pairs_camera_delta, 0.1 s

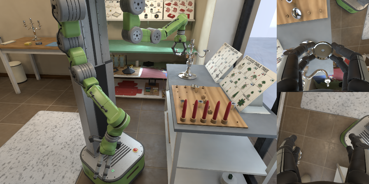R -175 331 774, -37 86 34, -14 -42 90, 126, tips 18 -74 147, 18 74 147, -18 74 147, -18 -74 147. L 334 -324 1378, 1 87 49, -97 -11 22, 39, tips 18 28 147, 18 -27 146, -18 -27 146, -18 27 146. Base. Camera 1379, -1 -87 -49

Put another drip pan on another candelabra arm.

R: position x=+0 y=+0 z=+0 rotation rx=-0.1 ry=+0.0 rz=+0.0 thumb thumb_x=+0 thumb_y=+0 thumb_z=+0 index index_x=+0 index_y=+0 index_z=+0 middle middle_x=+0 middle_y=+0 middle_z=+0 ring ring_x=+0 ring_y=+0 ring_z=+0 | L: position x=+6 y=-47 z=+28 rotation rx=+0.1 ry=-0.3 rz=-0.2 grip=-14 thumb thumb_x=+0 thumb_y=-6 thumb_z=-1 index index_x=+0 index_y=+10 index_z=-2 middle middle_x=+0 middle_y=+9 middle_z=-2 ring ring_x=+0 ring_y=-8 ring_z=-2 | base forward=+0 left=+0 turn_left=+0.0
